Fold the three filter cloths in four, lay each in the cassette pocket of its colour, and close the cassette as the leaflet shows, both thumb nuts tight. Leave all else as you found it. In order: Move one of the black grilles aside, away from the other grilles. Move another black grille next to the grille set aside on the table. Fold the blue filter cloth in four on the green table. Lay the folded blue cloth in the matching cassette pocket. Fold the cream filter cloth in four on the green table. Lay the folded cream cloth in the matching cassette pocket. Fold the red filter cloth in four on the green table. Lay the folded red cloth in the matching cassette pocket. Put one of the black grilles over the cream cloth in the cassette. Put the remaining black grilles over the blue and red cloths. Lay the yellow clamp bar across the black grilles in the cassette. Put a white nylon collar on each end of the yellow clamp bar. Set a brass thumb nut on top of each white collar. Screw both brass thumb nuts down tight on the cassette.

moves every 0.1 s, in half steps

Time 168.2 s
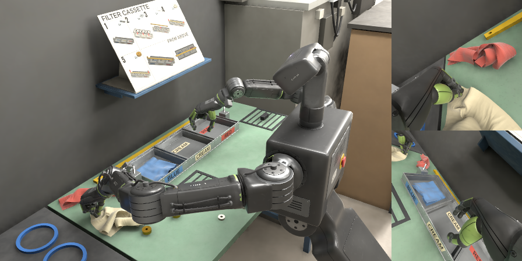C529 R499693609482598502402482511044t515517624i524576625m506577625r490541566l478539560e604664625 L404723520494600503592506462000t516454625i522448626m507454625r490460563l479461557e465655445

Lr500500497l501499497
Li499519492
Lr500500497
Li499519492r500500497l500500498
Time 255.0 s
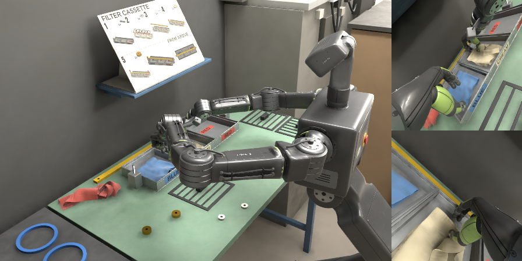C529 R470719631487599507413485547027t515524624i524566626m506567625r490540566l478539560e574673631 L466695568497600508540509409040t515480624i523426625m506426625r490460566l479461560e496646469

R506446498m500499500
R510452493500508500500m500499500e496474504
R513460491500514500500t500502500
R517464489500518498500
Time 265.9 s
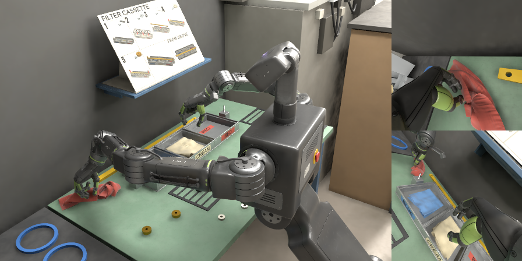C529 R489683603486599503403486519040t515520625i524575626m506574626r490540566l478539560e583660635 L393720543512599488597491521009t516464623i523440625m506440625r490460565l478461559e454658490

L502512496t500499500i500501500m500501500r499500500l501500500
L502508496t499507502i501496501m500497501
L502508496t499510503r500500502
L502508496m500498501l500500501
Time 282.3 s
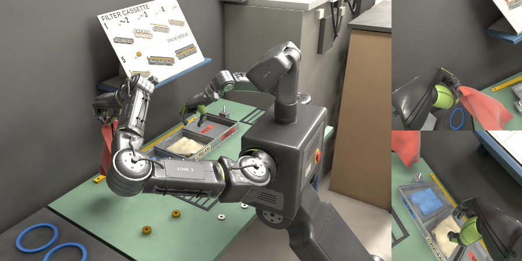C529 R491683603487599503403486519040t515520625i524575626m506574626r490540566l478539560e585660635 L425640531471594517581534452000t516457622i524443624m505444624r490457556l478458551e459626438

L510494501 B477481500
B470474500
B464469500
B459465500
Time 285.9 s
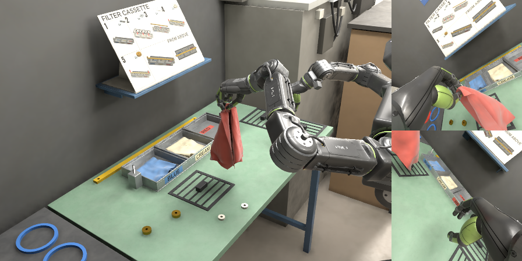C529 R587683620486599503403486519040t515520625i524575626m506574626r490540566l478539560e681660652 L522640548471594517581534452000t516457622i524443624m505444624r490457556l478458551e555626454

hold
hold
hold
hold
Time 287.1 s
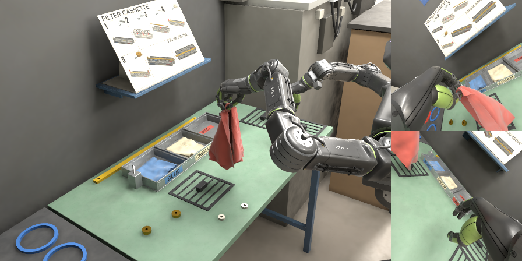C529 R587683620486599503403486519040t515520625i524575626m506574626r490540566l478539560e681660652 L522640548471594517581534452000t516457622i524443624m505444624r490457556l478458551e555626454

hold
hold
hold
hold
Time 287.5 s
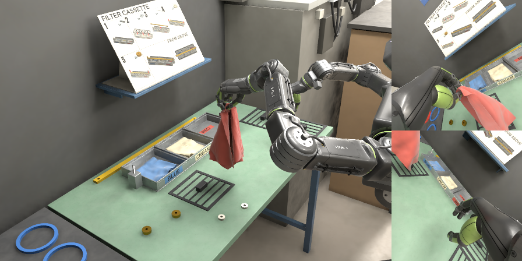C529 R587683620486599503403486519040t515520625i524575626m506574626r490540566l478539560e681660652 L522640548471594517581534452000t516457622i524443624m505444624r490457556l478458551e555626454

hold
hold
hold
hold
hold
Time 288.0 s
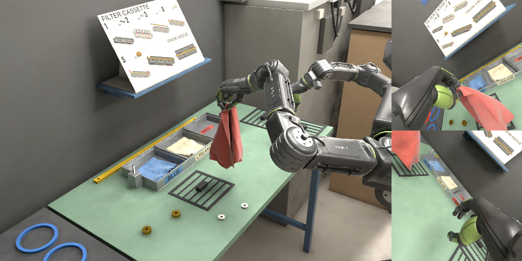C529 R587683620486599503403486519040t515520625i524575626m506574626r490540566l478539560e681660652 L522640548471594517581534452000t516457622i524443624m505444624r490457556l478458551e555626454

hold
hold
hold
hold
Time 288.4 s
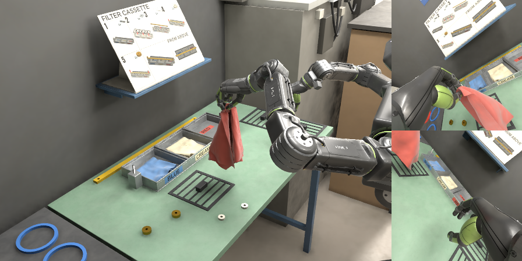C529 R587683620486599503403486519040t515520625i524575626m506574626r490540566l478539560e681660652 L522640548471594517581534452000t516457622i524443624m505444624r490457556l478458551e555626454

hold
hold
R496500498488504505500 L507498508
R492502499477508512500i500499500 L511498515500500498500
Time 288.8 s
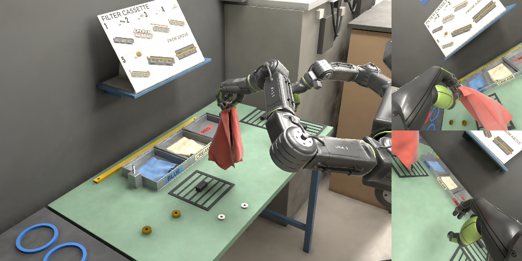C529 R586683619485599500403485520040t515520625i524575626m506574626r490540566l478539560e681660652 L522640549471594517581534452000t516457622i524443624m505444624r490457556l478458551e555626455

R492504499473512514500 L511498521
R492504499473512514500 L514498523
R490504499473510514500 L511500521498500498500
R490504497473510514500 L511500519
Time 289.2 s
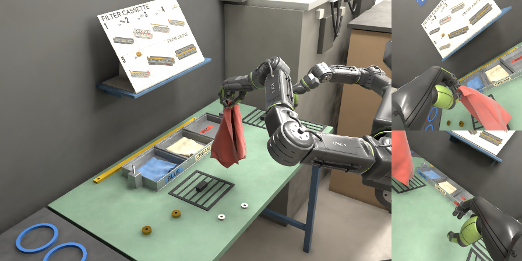C529 R583684619474595481407481531039t515520625i524574626m506574626r490540566l478539560e686663652 L524640554472595516581532452000t516457622i524443624m505444624r490457556l478458551e554625460

R490504497473512514500 L511500519
R492504497473512514500 L513498519
R492504497473510514500 L511498519500500498500
R490504497473510514500t500501500m500499500 L511498519
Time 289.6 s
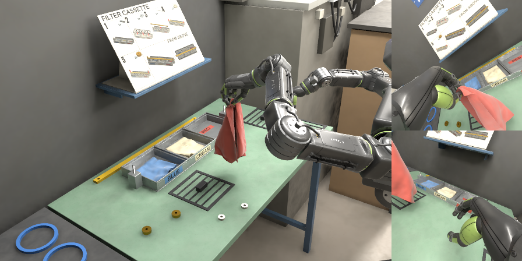C529 R581685618463586465412480543039t515520625i524574626m506574626r490540566l478539560e690666651 L527640558473595516582531452000t516457622i524443624m505444624r490457556l478458551e554623465

R490506495473510514500 L511500519500502498500
R492506495473510514500 L511500519
R492506495473512514500 L511500519498500498500
R490506495473512514500i500499500 L511498519
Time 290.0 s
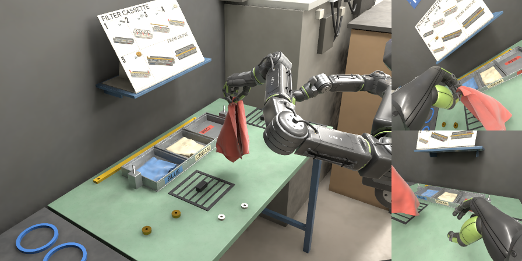C529 R578686616451573452418481555038t515520625i524574626m506573626r490540566l478539560e694669650 L529640563474595515582530451000t516457622i524443624m505444624r490457556l478458551e553622469

R490506495473510514500 L511498519e503488520
R490506495473510514500 L511500519500500498500
R490506495473510512500 L513498519
R489506493473512512500e501526492 L513498519
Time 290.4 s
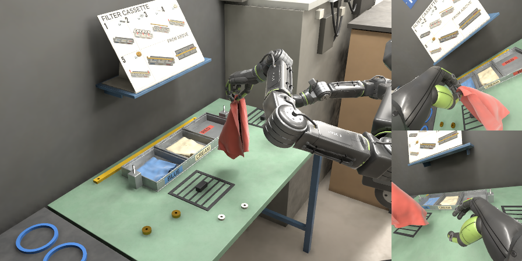C529 R575687615441557443425486564038t515520625i524573626m506573626r490540566l478539560e695674648 L531641568476596514582528451000t516457622i524443624m505444624r490457556l478458551e554620474

R489506493473512514500 L511498519
R489508493473510514500 L511500519500502498500
R489508493473510514500 L511500517
R489506491473512514500t500501500m500499500 L511498519500500498500
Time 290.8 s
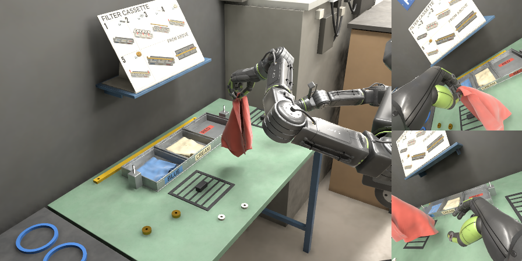C529 R572689614431538438431493572038t515520625i524573626m506573626r490540566l478539560e695683645 L534641572477596514582527450000t516457622i524443624m505444624r490457556l478458551e554620479

R489506491473512514500 L511498519
R489508493475510512500 L511498517498500498500
R494504494484506507500 L507498508
L502498502
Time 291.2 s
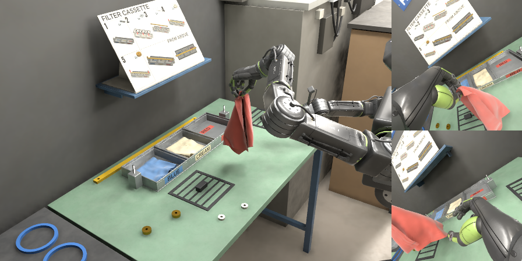C529 R569690613424521438437500578036t515521625i524573626m506572626r490540566l478539560e694695639 L536641576478597513583526450000t516457622i524443624m505444624r490457556l478458551e554619483

hold
R502498498
hold
hold
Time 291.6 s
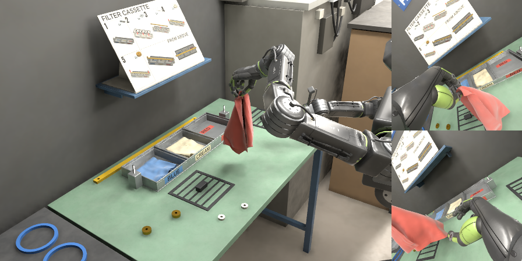C529 R570690613424521438437500578036t515521625i524573626m506572626r490540566l478539560e694695639 L536641576478597513583526450000t516457622i524443624m505444624r490457556l478458551e554619483

L500498496
L500498494
hold
hold
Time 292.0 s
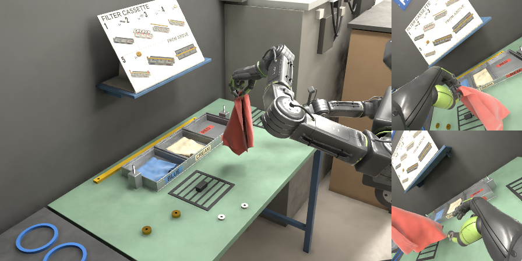C529 R570690613424521438437500578036t515521625i524573626m506572626r490540566l478539560e694695639 L535641576478597513583526450000t516457622i524443624m505444624r490457556l478458551e554619483

hold
hold
hold
hold
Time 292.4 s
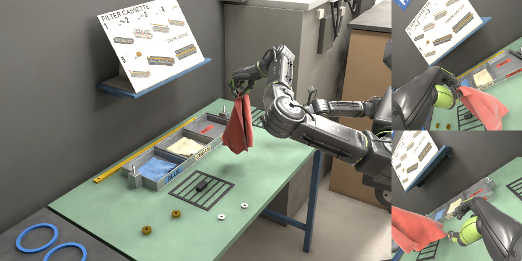C529 R570690613424521438437500578036t515521625i524573626m506572626r490540566l478539560e694695639 L535641576478597513583526450000t516457622i524443624m505444624r490457556l478458551e554619483

hold
hold
hold
hold
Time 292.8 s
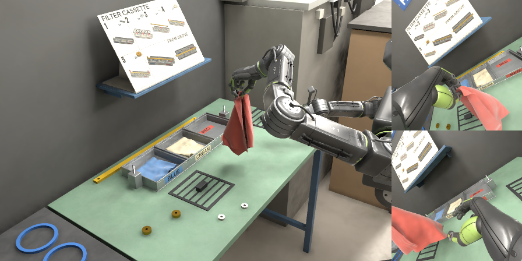C529 R570690613424521438437500578036t515521625i524573626m506572626r490540566l478539560e694695639 L535641576478597513583526450000t516457622i524443624m505444624r490457556l478458551e554619483

hold
hold
hold
hold
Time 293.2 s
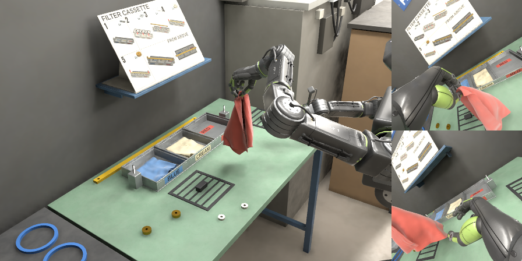C529 R570690613424521438437500578036t515521625i524573626m506572626r490540566l478539560e694695639 L535641576478597513583526450000t516457622i524443624m505444624r490457556l478458551e554619483

hold
hold
R490492475500496500500t500501500i500499500m500499500
R481486451502492500500t500502500
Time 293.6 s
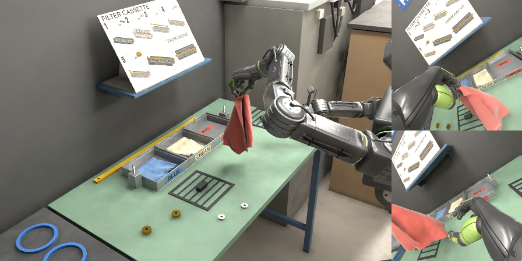C529 R568689610425521437436500576036t515521625i524572626m506572626r490540566l478539560e693695639 L535641576478597513583526450000t516457622i524443624m505444624r490457556l478458551e554619483

R476484441502488500500t501507499i499496499m500497499l501500499
R476484441502488498500t500501500i500499500m500499500e452502501
R476484441502490498500t500508498i499495499m500496499r500500499e450502499
R476484441502490498500t500501500i500498500m500498500r500500501
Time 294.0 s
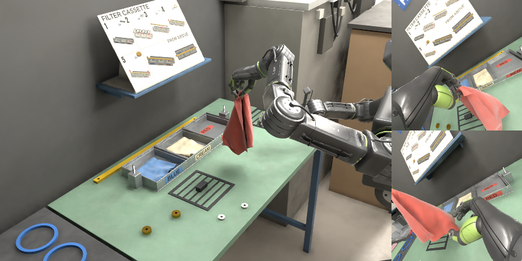C529 R563686597431522431430500571026t515527624i523569625m506569625r490540565l479539559e683697639 L535641576478597513583526450000t516457622i524443624m505444624r490457556l478458551e554619483

R476484441502488498500t500507499i500497500m500497499r500500499
R478484443502488500500t500499501m500498501r500500501l500500501
R478484443502488500500t500505499i500497499m500497499r500500499l500500499
R478484447500490498500t500498500i500501500m500501500r500500501l500500501
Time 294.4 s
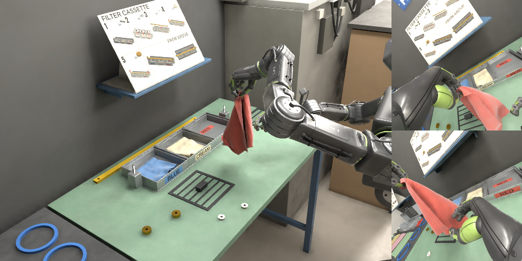C529 R558683585438524426423500564020t515530624i524566625m506566625r490540565l479539559e672698637 L535641576478597513583526450000t516457622i524443624m505444624r490457556l478458551e554619483

R486490467t500498500i500500501m500500501
R497496488i500500501m500501501l500500501
Rt500498501i500499500
hold
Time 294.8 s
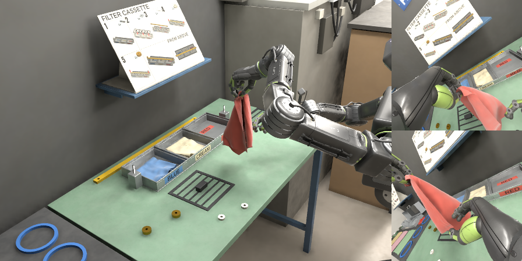C529 R556682582439524425423500563024t515527624i524566625m506567625r490540566l479539560e668699636 L535641576478597513583526450000t516457622i524443624m505444624r490457556l478458551e554619483

hold
hold
hold
hold
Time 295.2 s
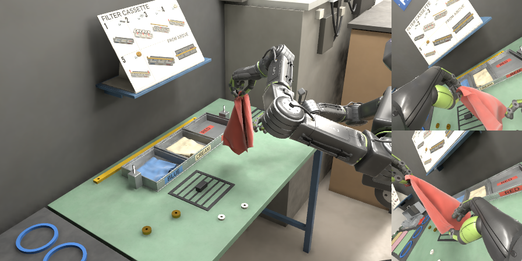C529 R556682582439524425423500563024t515527625i524566625m506567625r490540566l479539560e668699636 L535641576478597513583526450000t516457622i524443624m505444624r490457556l478458551e554619483

hold
hold
hold
hold
hold
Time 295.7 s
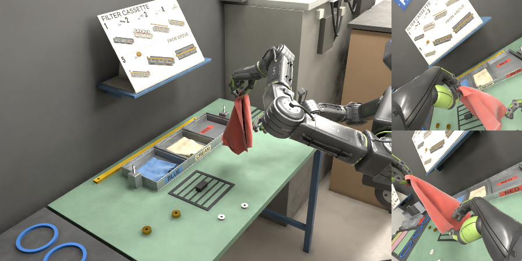C529 R556682582439524425423500563024t515527625i524566625m506567625r490540566l479539560e668699636 L535641576478597513583526450000t516457622i524443624m505444624r490457556l478458551e554619483

R491502487
R480506475
R476508470e467512482
R476508472
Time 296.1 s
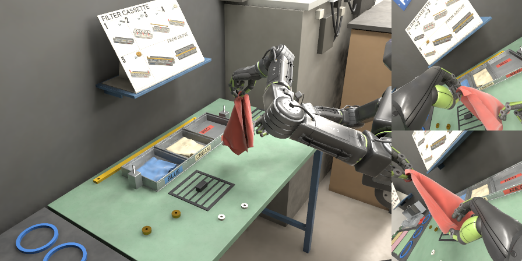C529 R552684578439524425423500563024t515527625i524566625m506567625r490540566l479539560e664701633 L535641576478597513583526450000t516457622i524443624m505444624r490457556l478458551e554619483

R482506477
R491504483
R495502486
R495502488
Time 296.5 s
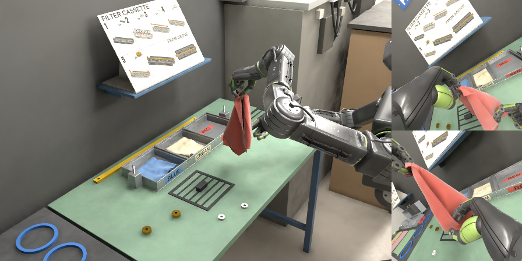C529 R549685574439524425423500563024t515527625i524566625m506567625r490540566l479539560e660703630 L535641576478597513583526450000t516457622i524443624m505444624r490457556l478458551e554619483

R493502486
R493502486
hold
R500498498
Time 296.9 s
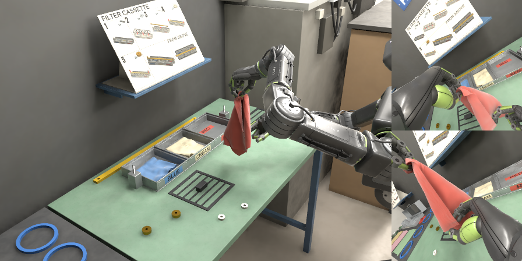C529 R548686572439524425423500563024t515527625i524566625m506567625r490540566l479539560e658704628 L535641576478597513583526450000t516457622i524443624m505444624r490457556l478458551e554619483

hold
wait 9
R502498498m500499500
R501498490502504500500
R501496482500508500500t500502500
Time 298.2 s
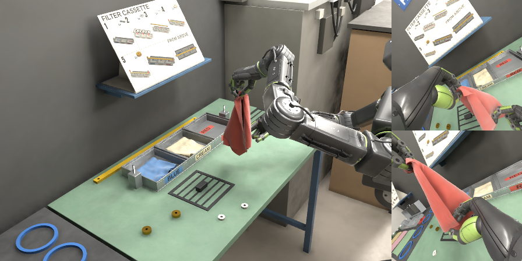C529 R548686572438524425423500564024t515527625i524566625m506566625r490540566l479539560e657705627 L535641576478597513583526450000t516457622i524443624m505444624r490457556l478458551e554619483

R501496478500510500500t500501500
R503496478500510500500t500502500m500499500
R503496478500510500500t499500500i500499500
R501494482500510500500t499500500
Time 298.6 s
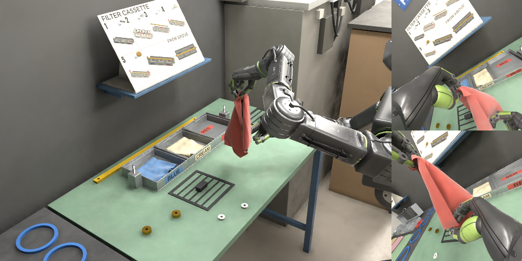C529 R548685568433524430428500569022t515529625i524566625m506565625r490540566l479539560e654710621 L535641576478597513583526450000t516457622i524443624m505444624r490457556l478458551e554619483

R501496488500508500500t500499500
hold
hold
hold
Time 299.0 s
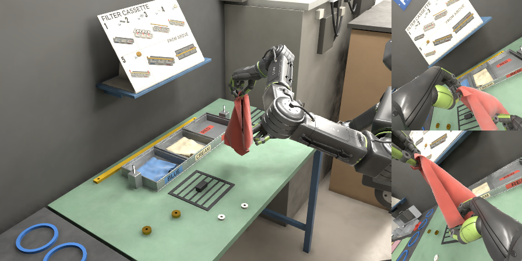C529 R547685566430524433431500572022t515528625i524565625m506565625r490540566l479539560e653712618 L535641576478597513583526450000t516457622i524443624m505444624r490457556l478458551e554619483

hold
hold
hold
hold
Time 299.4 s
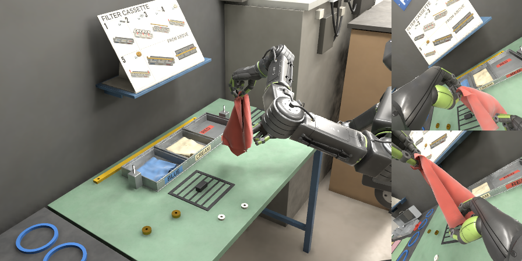C529 R547685566430524433431500572022t515528625i524565625m506565625r490540566l479539560e653712618 L535641576478597513583526450000t516457622i524443624m505444624r490457556l478458551e554619483

hold
hold
hold
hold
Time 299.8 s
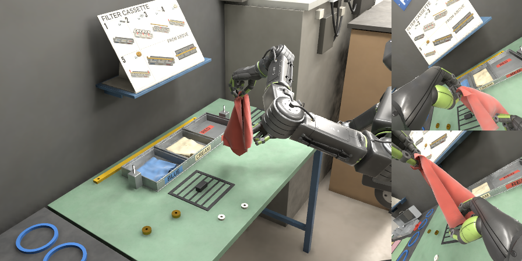C529 R547685566430524433431500572022t515528625i524565625m506565625r490540566l479539560e653712618 L535641576478597513583526450000t516457622i524443624m505444624r490457556l478458551e554619483

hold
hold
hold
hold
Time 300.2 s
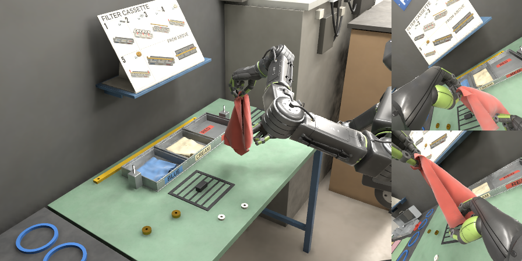C529 R547685566430524433431500572022t515528625i524565625m506565625r490540566l479539560e653712618 L535641576478597513583526450000t516457622i524443624m505444624r490457556l478458551e554619483

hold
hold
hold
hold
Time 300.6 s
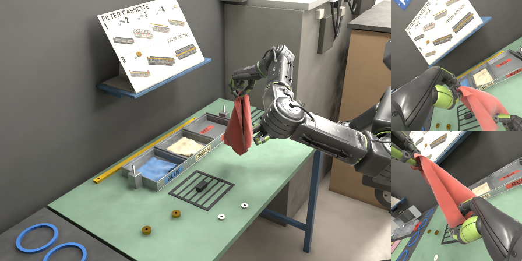C529 R547685566430524433431500572022t515528625i524565625m506565625r490540566l479539560e653712618 L535641576478597513583526450000t516457622i524443624m505444624r490457556l478458551e554619483

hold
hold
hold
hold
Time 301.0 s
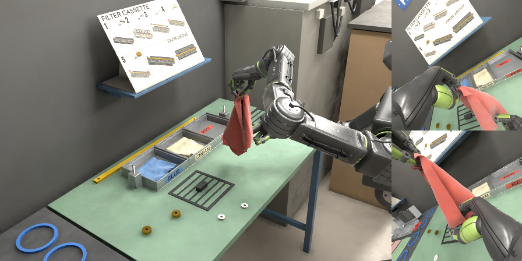C529 R547685566430524433431500572022t515528625i524565625m506565625r490540566l479539560e653712618 L535641576478597513583526450000t516457622i524443624m505444624r490457556l478458551e554619483

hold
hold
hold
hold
R504496504t500504499i500499500m500498499
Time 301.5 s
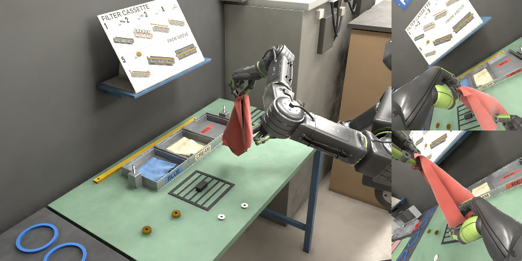C529 R547685566430524433431500572022t515528625i524565625m506565625r490540566l479539560e653712618 L535641576478597513583526450000t516457622i524443624m505444624r490457556l478458551e554619483

R505494510t501511497i500496499m500495498r500500498l500500498
R507494512t500505500i500496500m500496500r500500499l500500499
R507496510t500503500i500498500m500499500
R504496506t501511496i499494498m500495498r500500498l501501498
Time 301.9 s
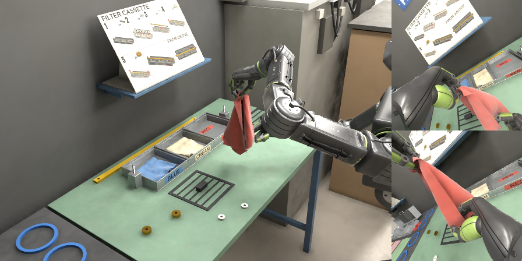C529 R548684568430524433431500572012t515534624i524562625m506561625r490540565l478539559e655711619 L535641576478597513583526450000t516457622i524443624m505444624r490457556l478458551e554619483

Rt500502500i500498500m500498500r500500501l501500501
Rt501509497i499495499m500495499r500500499l500500499
Rt499496502i500502501m500501501r500500502l500500501
Rt501508497i499496498m500495498r500500499l500500499
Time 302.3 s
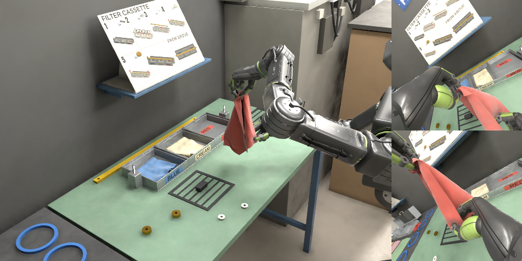C529 R548684569430524433431500572001t516542622i523558624m506557624r490540565l479539558e655711620 L535641576478597513583526450000t516457622i524443624m505444624r490457556l478458551e554619483

Rt502516493i499491497m499491496r500500497l501500497
Rt502520491i499489496m499490495r500500497
Rr500500497
Rt503518492r500500497l500501498
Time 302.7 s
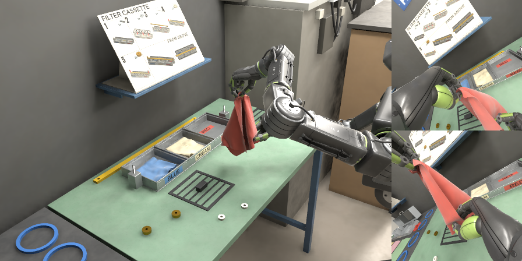C529 R548684569430524433431500572000t515544621i524556624m505554623r490540562l479539556e655711620 L535641576478597513583526450000t516457622i524443624m505444624r490457556l478458551e554619483

Ri498490497m500492497l500501498
Rt503518492r500501497l500501498
Rm500490496r500501497l500501498
Rt503519491i497489495l500501498
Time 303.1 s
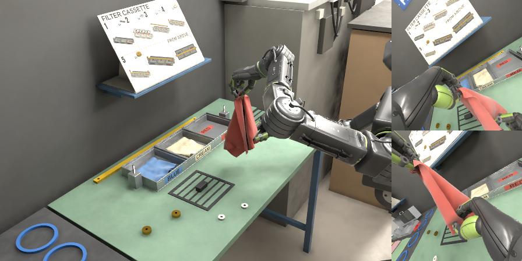C529 R548684569430524433431500572000t515545621i524555624m506554623r490541559l479541553e655711620 L535641576478597513583526450000t516457622i524443624m505444624r490457556l478458551e554619483

Rm500490495r500501498l500501498
hold
Rm499490495r500501499
Rr499501499
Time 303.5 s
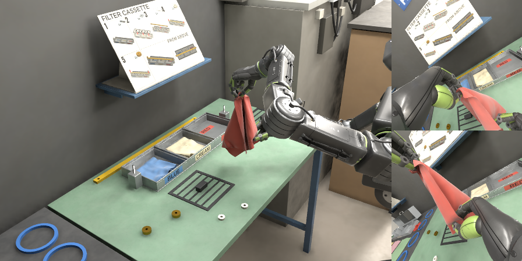C529 R548684569430524433431500572000t515545621i523556624m507554623r490542557l478542551e655711620 L535641576478597513583526450000t516457622i524443624m505444624r490457556l478458551e554619483

hold
Rr500501499
hold
hold
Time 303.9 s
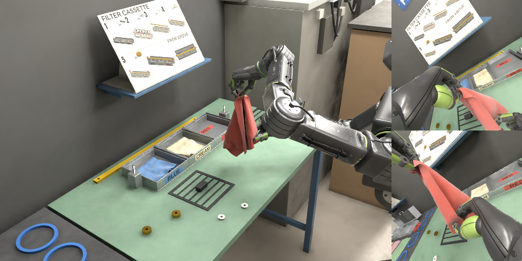C529 R548684569430524433431500572000t514545621i523556624m506554623r490543556l478542551e655711620 L535641576478597513583526450000t516457622i524443624m505444624r490457556l478458551e554619483

hold
hold
hold
hold
